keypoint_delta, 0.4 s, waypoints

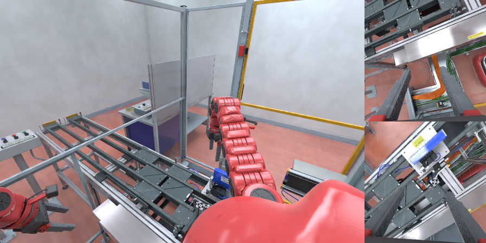R 162 514 652, 0 100 3, 17 3 -98, 80. L -373 518 320, 18 87 45, 67 23 -71, 56. Head -55 27. Camera 907, 0 46 89, 100 0 0

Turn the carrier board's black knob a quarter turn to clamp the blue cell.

R500500500 L522506540463505524519461537 E500501
